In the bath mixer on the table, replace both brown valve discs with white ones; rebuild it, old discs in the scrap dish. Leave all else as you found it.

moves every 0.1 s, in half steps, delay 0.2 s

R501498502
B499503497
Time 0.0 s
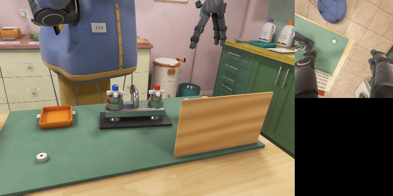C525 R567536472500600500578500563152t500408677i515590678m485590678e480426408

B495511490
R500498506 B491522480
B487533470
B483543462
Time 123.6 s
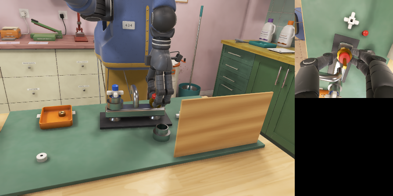C525 R515579418500600500537500407037t500470676i515529678m485529678e410470428

R503498503500492500500t500499500i500501500m500501500e501486504
R503498503500492500500t500498500i500502500m500502500
R503498503500490500500t500497500i500503500m500503500
R503498503500480500500t500497500i500503500m500504500
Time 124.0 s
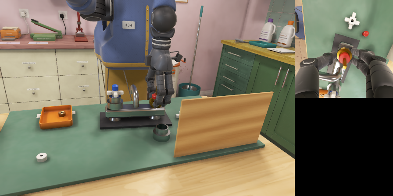C525 R515579418500600500540500408039t500468676i515530678m485530678e411467429

R501498504500450500500t500495500i500504500m500505500
R501498502500420500500e499486504
R501496502499404498500t500498500i500502500
R501496502500400500500e503480508
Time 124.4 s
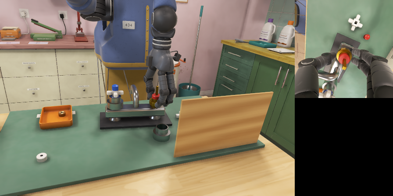C525 R515579418500600501557501418047t500464676i515534678m485534678e411466429

R501496502500402500500
R503498501500402500500e506480506
R501496502500402500500
R501496502500400500500e505478509
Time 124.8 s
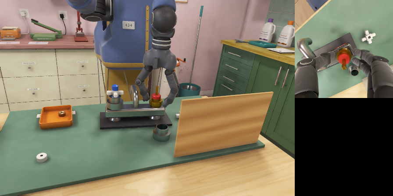C525 R515579418500600500597500475051t500462676i515536678m485536678e412462431

R501498502500402500500
R503498501500402500500e507480508
R503496501500402500500
R501498502500402500500e505478509
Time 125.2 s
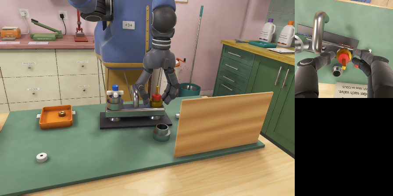C525 R515579418500600500589500546052t500462676i515536678m485536678e413457432

R501498502500402500500
R501496502500400500500e510474511
R501496504500402500500
R501496504500402500500
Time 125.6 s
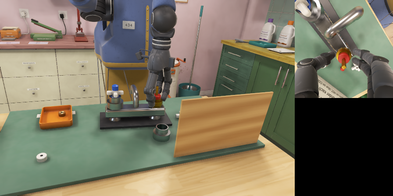C525 R515579417500600500536500593052t500462676i515536678m485536678e415452435

R501498502500402500500t500505500i500495500m500495500e510478511
R501498502500402500500
R501496502500408500500t500505500i500495500m500495500e511476513
R501498504500440500500t500499500i500495500m500495500
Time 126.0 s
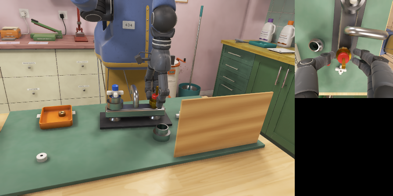C525 R515579417500600500464500593049t500463676i515535678m485536678e418446437

R503498503499472498500t500499500i500495500m500495500
Ri500495500m500495500
R501498502500512500500t500501500i500499500m500501500
R503498501500550500500t500509498i500494498m500495499
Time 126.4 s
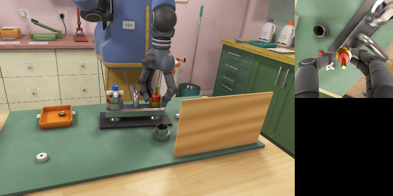C525 R515579417500600500426500568042t500465677i515529678m485529678e419442439

R503498501500584500500t500516496i500489497m500489497e490528484
R501498502500598500500t500520494i500485495m500484495
R501498504498600501500t500518494i500484495e490530484
R501498504498600501500t500519494i500483495m500484495
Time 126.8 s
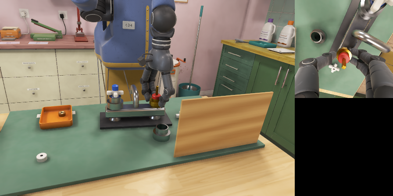C525 R515578417500600500460500592038t500468676i515528678m485528678e417446437

R503498503500598500500e491528486
R503498501500598500500
R503498501500598500500
R501498502500598500500e491530488
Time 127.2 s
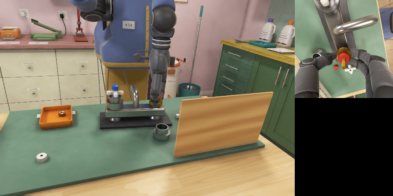C525 R515579417500600500531500595037t500468676i515528678m485528678e415452434

R501498502500598500500
R503498501500598500500e492526490
R503498501500598500500
R503498501500598500500
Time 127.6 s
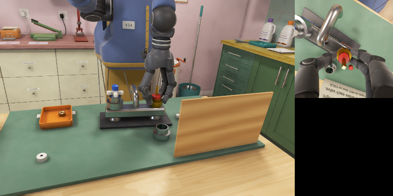C525 R515579417500600500581500558037t500468676i515528678m485528678e414456433

R503498501500598500500e492526490
R501498502500598500500
R501498502500598500500
R501498502500598500500e495526491
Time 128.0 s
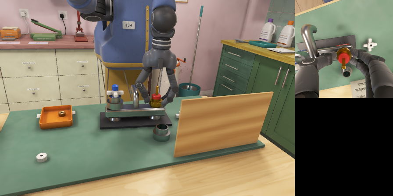C525 R515579417500600500598500481037t500468676i515527678m485527678e412462430

R501498502498598501500
R501498504498598501500e495520493
R501498504499580498500
R501498502499542498500
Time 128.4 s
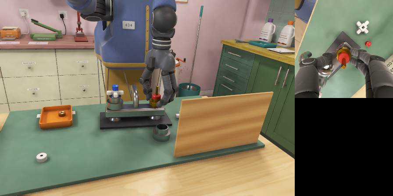C525 R515579417499600500561500421037t500468676i515527678m485527678e411467429

Rt500517495i500485496m500486496
Rt500518495m500485496
Rt500519494i500484495m500484495
R503498503498498501500t500511497i500491497m500491497
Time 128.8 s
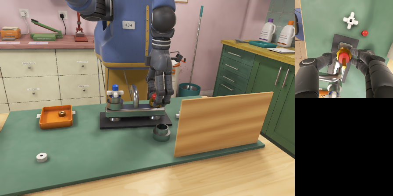C525 R515579417500600500537500407037t500468676i515528678m485528678e410468428

R503498503500496500500t500501500i500499500m500499500e506488504
R501498502500494500500t500499500i500501500m500501500e509478507
R501498502500492500500t500498500i500502500m500503500e507476508
R501498504498490501500t500497500i500504500m500504500e504482505
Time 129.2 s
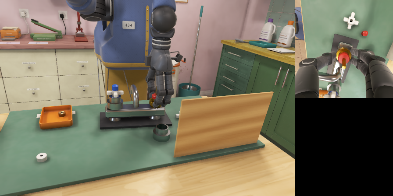C525 R515579417500600500539500408040t500466676i515529678m485529678e411465429

R501498502500488500500t500495500i500507500m500507500
R501498502500472500500t500495500
R501498502500438500500t500499500e501490504
R501496504500412500500
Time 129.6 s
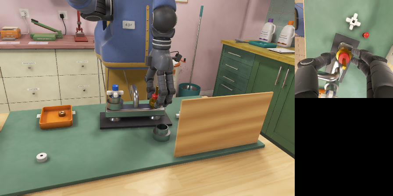C525 R515579417500600500550500414051t500461676i515535679m485535678e412462430

R503496503500402500500e505478509
R501496504500402500500
R501498502500402500500e507478508
R501496502500402500500
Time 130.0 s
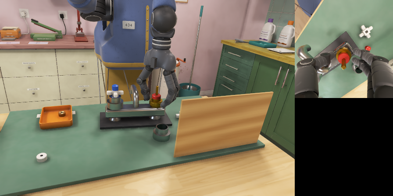C525 R515579417500600500590500457052t500462676i515537679m485536678e413459432

R501498502500406500500
R501498502500408500500
R501498502500408500500
R503496503500404500500
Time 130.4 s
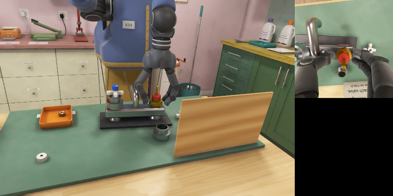C525 R515579417500600500597500526052t500462676i515537679m485536678e414454433

R503496503500402500500
R501498504500402500500e510480509
R501498502500402500500
R501496502500402500500
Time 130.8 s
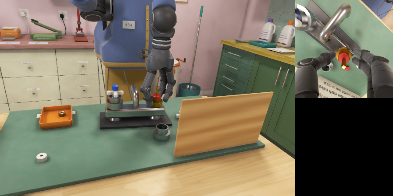C525 R515579417500600500557500582052t500462676i515537679m485536678e416450435

R501498504500400500500e513476512
R501498502500400500500
R501496502500402500500t500505500i500494499m500495500
R501496502500402500500e514476514
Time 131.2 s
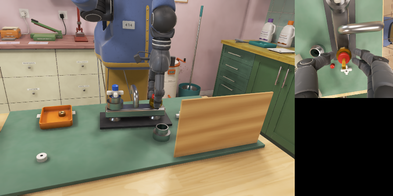C525 R515579417500600500478500598052t500462676i515537679m485536678e419443439

R501496504500414500500t500505500i500495500m500495500
R501498504500446500500t500499500i500495500m500495500e503498501
R501498504499476498500t500499500i500496500m500495500e490516491
R501498502500496500500i500495500m500495500e486526484
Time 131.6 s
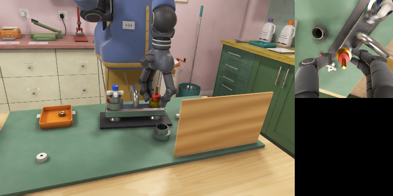C525 R515579417500600500429500571043t500466677i515531678m485531678e421439441

R501498502500518500500t500503500i500499500m500499500e488528483
R503500501500556500500t500511497i500494498m500494498
R503498503498586501500t500518495i500489496m500488496
R503498503498596501500t500520494i500486496m500485495e488532485
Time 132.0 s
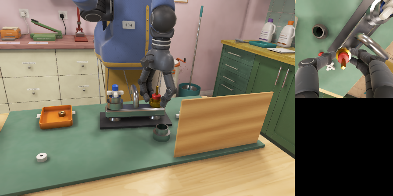C525 R515579417500600500433500574041t500465677i515528678m485529678e419443439

R503498503500598500500i500486496
R503498503500598500500i500485496m500485496e491528486
R503498501500598500500
R503498503500596500500
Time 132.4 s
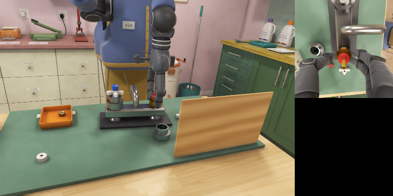C525 R515579417500600500497500600037t500468676i515528678m485528678e416449436

R503498501500592500500e491526488
R503498501500592500500e499508496
R503498501498594501500
R503498501498596501500e495520491
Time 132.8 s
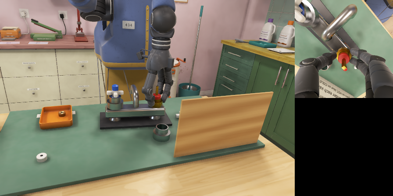C525 R515579417500600500562500579037t500468676i515528678m485528678e414454434

R503498501500598500500
R503498501500598500500e492526490
R501498502500598500500
R501498502500598500500e492526490
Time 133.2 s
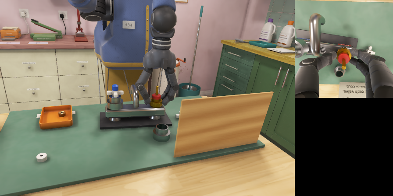C525 R515579417500600500598500519037t500468676i515527678m485528678e413457432

R501498502500598500500
R503498501500600500500e495526491
R501498502500598500500
R501498502498598501500
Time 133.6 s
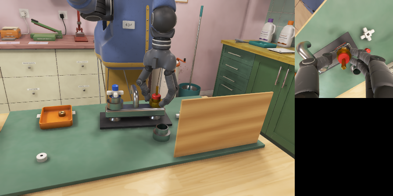C525 R515579417500600500581500442037t500468676i515527678m485528678e412463430

R501498502498584501500e497520492
R501498502500546500500
R501498502500514500500
hold
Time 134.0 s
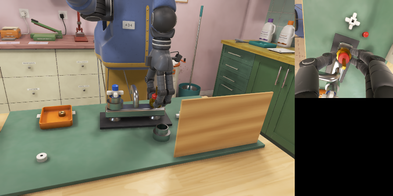C525 R515579417500600500538500407037t500468676i515527678m485528678e411467429

hold
R501498502500496500500t500511497i500491498m500491498e503492503
R501498502500492500500t500502500i500498500m500498500e505482507
R501498504500492500500t500499500i500501500m500501500e507478508
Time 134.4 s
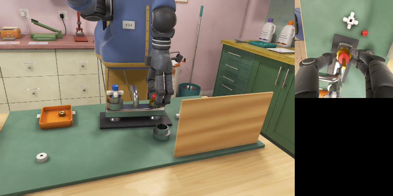C525 R515579417500600500538500407037t500468676i515527678m485528678e411466429

R501498504500492500500t500498500i500502500m500503500e506480506
R501498502500488500500t500497500i500503500m500504500e503488503
R501498502500480500500t500495500i500507500m500507500
R501498502500450500500
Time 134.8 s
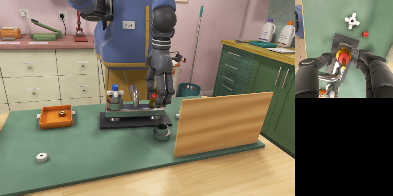C525 R515579417500600500542500409042t500465676i515530678m485530678e412462431

R501496504500420500500t500499500e506484506
R501496504500406500500
R501498504500402500500e508478510
R503498501500404500500
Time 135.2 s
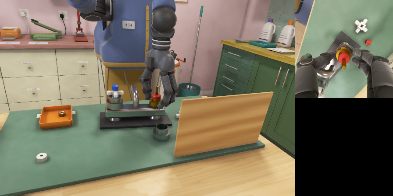C525 R515579417500600500582500442052t500462676i515536678m485536678e413458432

R503496501500406500500
R501496502500408500500
R501498502500406500500
R501498504500402500500
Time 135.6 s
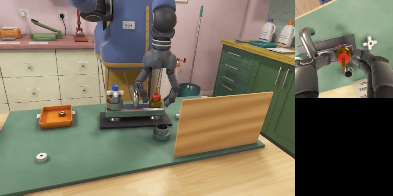C525 R515579417500600500600500508052t500462676i515536678m485537678e415454434

R501498504500400500500
R501496502500402500500e509480507
R501498502500402500500
R503496503500402500500e513474512
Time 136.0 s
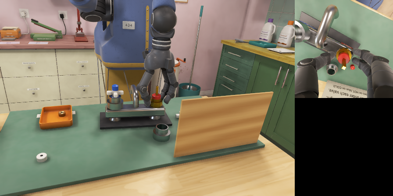C525 R515579417500600500575500566052t500462676i515536678m485537678e415451435

R501498504500402500500
R501496502500402500500e511474513
R501498502500402500500
R501498504500402500500t500504500i500495500m500495500e515476512
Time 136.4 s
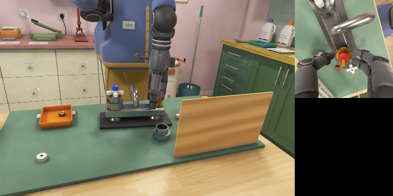C525 R515579417500600500504500600052t500462676i515536678m485537678e419444438

R501498504500400500500t500505500m500494500
R501496502500404500500t500505500i500495500
R501496502499432498500t500499500i500495500m500494500
R501496504499466498500t500499500i500495500m500494500e497506497
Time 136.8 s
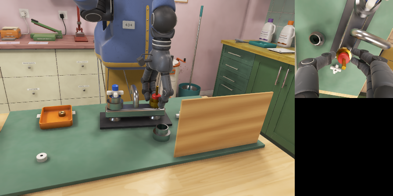C525 R515579417499600500443500582044t500465677i515532678m485532678e422439441

R501498504i500495500m500500499e491522488
R503498501500508500500t500501500i500499500m500499500e490528484
R503498501500542500500t500504499i500497499m500496499
R503498501500580500500t500508498i500494498m500493498
